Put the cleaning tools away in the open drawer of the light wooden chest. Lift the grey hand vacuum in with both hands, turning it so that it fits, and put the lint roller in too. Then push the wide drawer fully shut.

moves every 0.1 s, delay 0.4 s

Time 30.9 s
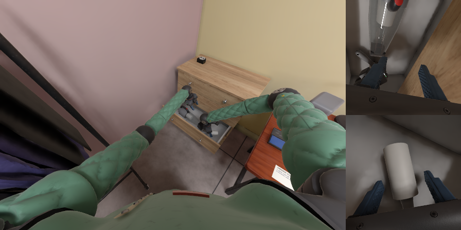C551 R587737390543590489493491401073e627589346 L548692433545589502558469575058e457635324

R485447502504489498500e515485494
R481454498505486497500
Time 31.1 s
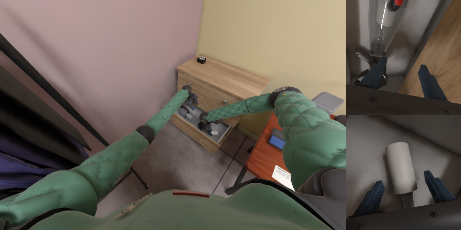C551 R585732390543590490494491401073e628586347 L548692433545589502558469575058e457635324

R475463493505484496500
R468474489505483495500
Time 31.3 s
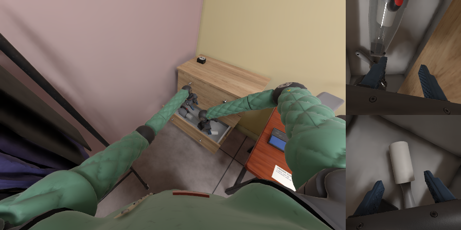C551 R581724391543590491496492400073e629581348 L548693433545589502558469575058e457635324

R464482487506482494500
R461488485505483493500
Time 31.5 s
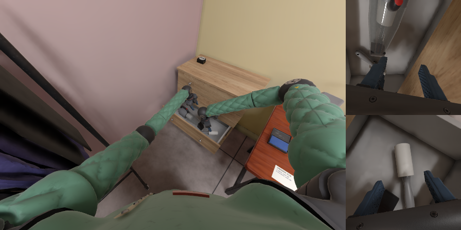C551 R578713392544590497504495400073e633576346 L549693433545589502558469575058e457635324

R460492483505484492500
R458498481505484492500
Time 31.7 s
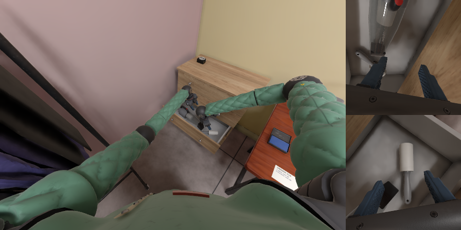C551 R573705391546589506515499401073e634573347 L548693433545589502558469575058e457635324

R456505480505484491500e452516522
R459516480504486492500e449521520
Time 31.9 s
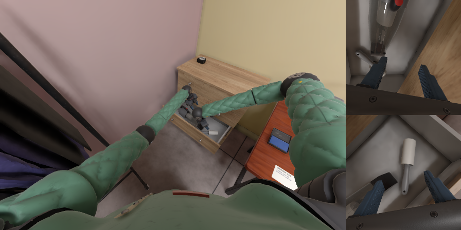C551 R566701388548586516528502404073e630571349 L549693433545589502558469575058e457635324

R464526480503489493500
R474535485502492495500
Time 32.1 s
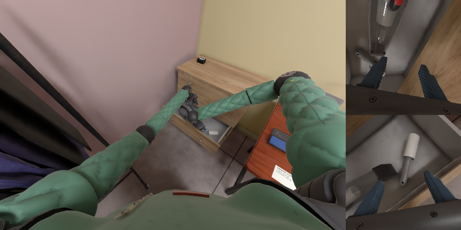C551 R557700385550583525539504408073e624572353 L549693433545589502558469575058e457635324

R485538492502495496500
R500529503
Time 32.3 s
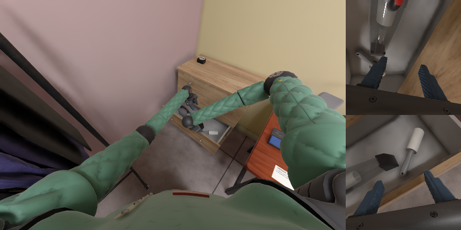C551 R548701381552578534550504414073e615575358 L549693433545589502558469575058e457635324

R509516511500499499500 L500498499
R512504514500499500500
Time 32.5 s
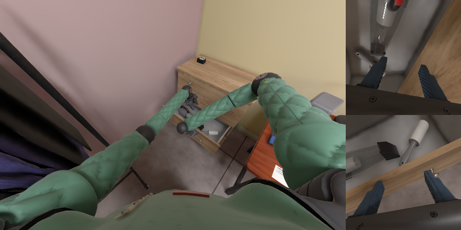C551 R541706377553575540558503418073e605580361 L549692433545589502558469575058e458635324

R510500511
R509499510
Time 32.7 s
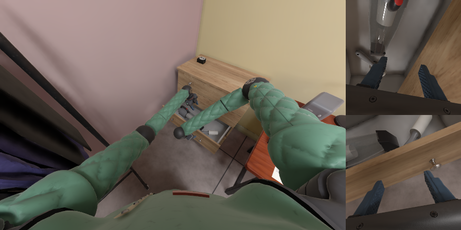C551 R537714375553573543561502421073e598587361 L549692433545589502558469575058e458635324

R509499509 L499498499
R512498512
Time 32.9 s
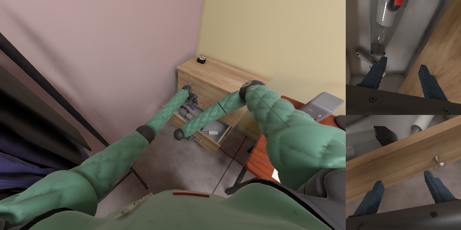C551 R539719377554572544562502421073e597589361 L549692433545589502558469576058e458635324

R514499515
R517499519
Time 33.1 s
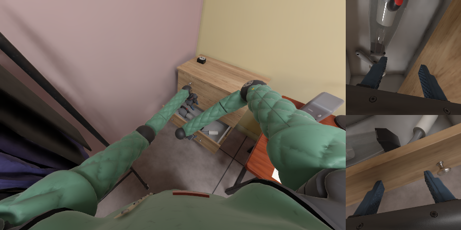C551 R541719380553572544562502422073e598588361 L549692433545589502558469576058e458635324

R521499522
R525498526e521504490
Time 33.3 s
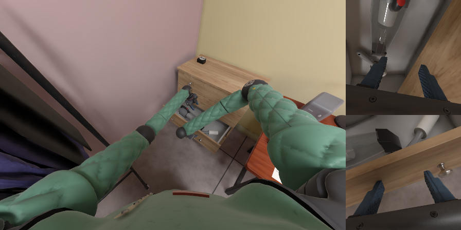C551 R543719381553572544562502422073e600587361 L549692433545589502558469575058e458635324

R528498529e525507487
R530498531
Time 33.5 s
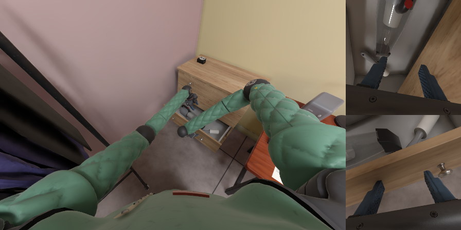C551 R545719384553572544563502422073e601586360 L549692433545589502558469575058e458635324

R529498530
R528498530
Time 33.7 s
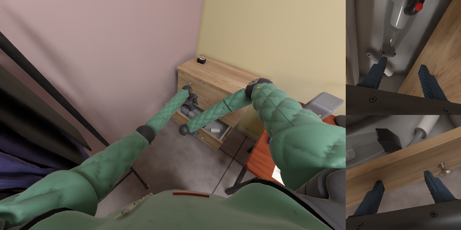C551 R549719388553572544563502422073e603585360 L549692433545589502558469575058e458635324

R528498529
R528498529
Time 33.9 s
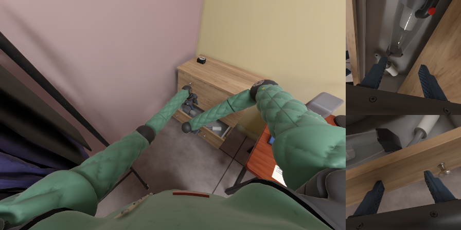C551 R554719394553573544563502422073e609586357 L549693433545589502558469575058e458635324

R527497528
R523497524
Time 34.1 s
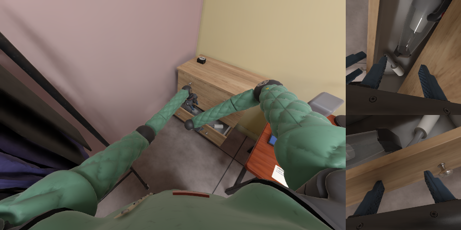C551 R560719400553573544563502422073e612585356 L549693433545589502558469575058e458635324

R520497521
R516497517
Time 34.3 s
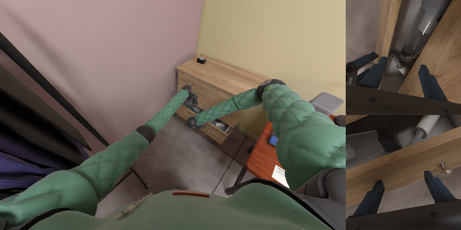C551 R565720406553573544563502422073e614583356 L549693433545589502558469575058e458635324

R514497515
R511497511
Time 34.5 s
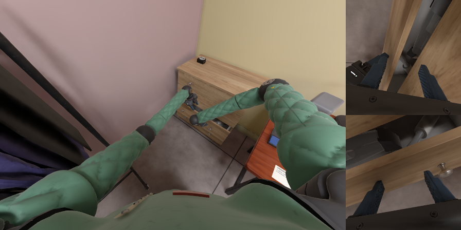C551 R570720412553573544563502422073e616582355 L549693433545589502558469575058e458635324

R508497508
R505497505
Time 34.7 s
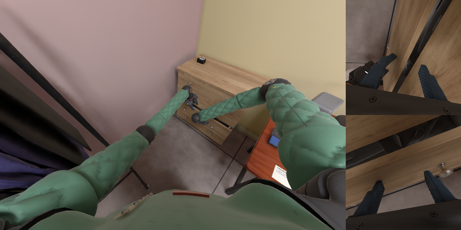C551 R574720416553573544563502422073e617582355 L549693433545589502558469575058e458635324

hold
hold
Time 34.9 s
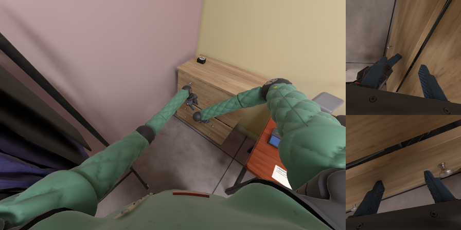C551 R577720419553573544563502422073e618582354 L549693433545589502558469575058e457635324

hold
R502497501
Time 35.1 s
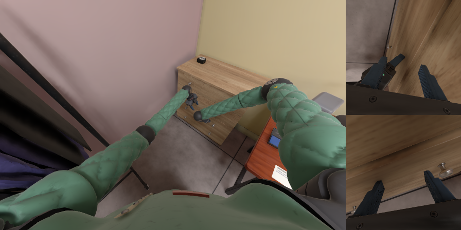C551 R578720420553573544563502422073e618581354 L549693433545589502558469575058e457635324

R503497503
R505497505
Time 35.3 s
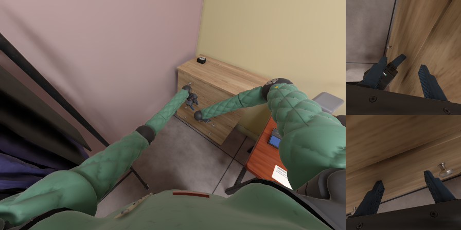C551 R579720421553572544563502422073e618581354 L549693433545589502558469575058e457635324

R505497505
R505497505
R506497506
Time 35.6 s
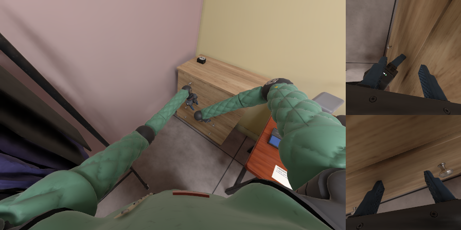C551 R579720421553573544563502422073e618581354 L549692433545589502558469575058e457635324

R508497508
R509497509
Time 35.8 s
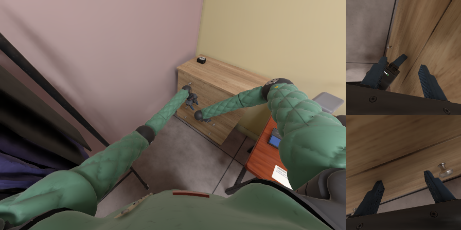C551 R580720422553573544563502422073e618581354 L549693433545589502558469575058e457635324

R500498499501501500500
R499498499501502499500 L499498499
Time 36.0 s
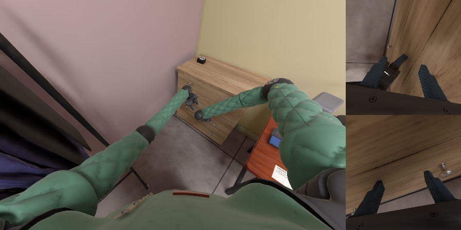C551 R580720422552573544563502423073e619581354 L549692433545589502558469575058e457635324

R499498499501503499500
hold
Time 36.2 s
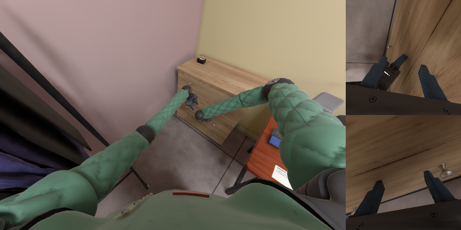C551 R580720423551573545564502423073e619581354 L549692433545589502558469575058e458635324

R500497500 L499498499
L500498499
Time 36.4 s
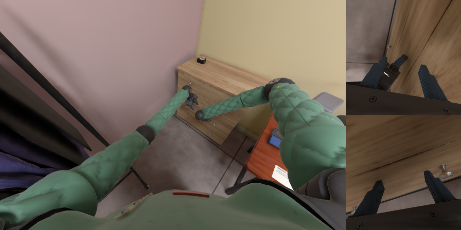C551 R580720422551573545565502424073e620581354 L549693433545589502558469575058e458635324

R499496498501502500500
R494493493
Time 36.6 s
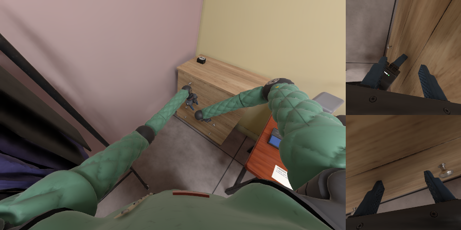C551 R580720422552573544564502423073e619581354 L548693433545589502558469575058e457635324

R487489486
R481487480501500499500
R479486478
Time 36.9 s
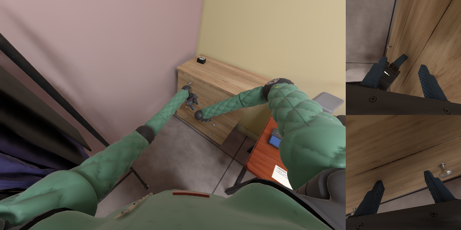C551 R580720422552573544563501423073e619581354 L549693433545589502558469576058e457635324

R479486478 L499498499
R482487481
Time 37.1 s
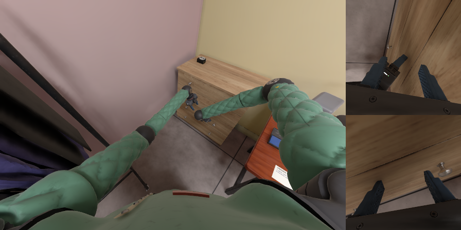C551 R579719421553573544562502422073e619581354 L549693433545589502558469576058e457635324

R485489484
R489492488
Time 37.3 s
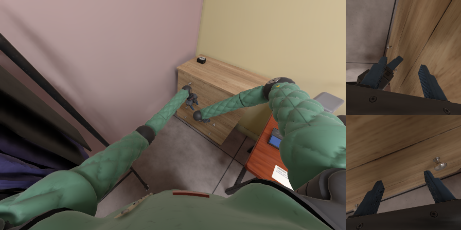C551 R575716417553572544562502422073e619580354 L549693433545589502558469575058e457635324

R494495494
hold
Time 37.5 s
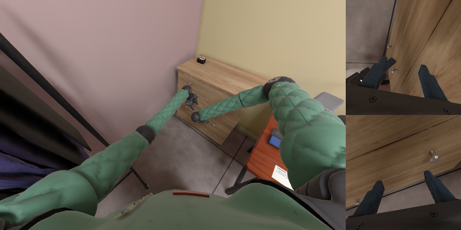C551 R571714413553572544562502422073e619579354 L549693433545589502558469575058e457635324

hold
hold
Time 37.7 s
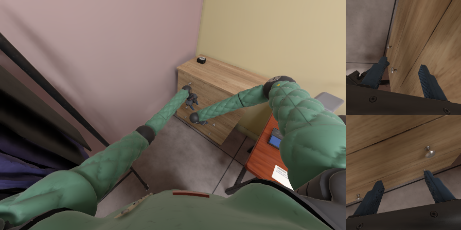C551 R568712409553572545562502422073e619579355 L549693433545589502558469575058e457635324

hold
hold
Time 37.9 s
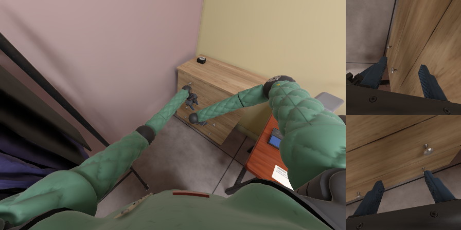C551 R566711408553572544562502422073e619578355 L549693433545589502558469575058e457635324

R500498500
hold
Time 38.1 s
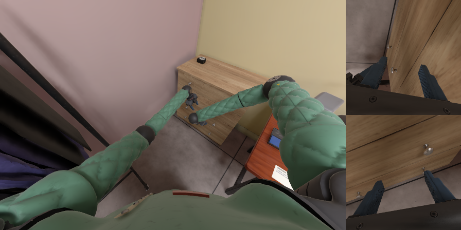C551 R566711408553572544562502422073e618578355 L549693433545589502558469575058e457635324

hold
hold
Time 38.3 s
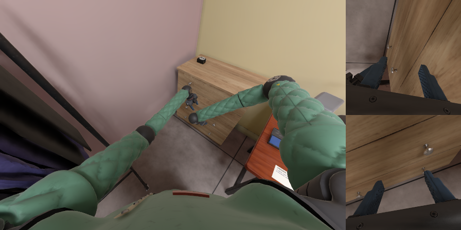C551 R566711408553572544562502422073e618578355 L549693433545589502558469575058e457635324

hold
hold
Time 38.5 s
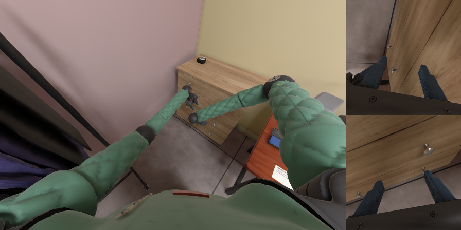C551 R566711408553572544562502422073e618578355 L549693433545589502558469575058e457635324

hold
hold
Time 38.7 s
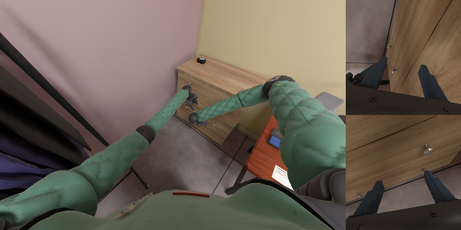C551 R566711408553572544562502422073e618578355 L549693433545589502558469575058e457635324

done
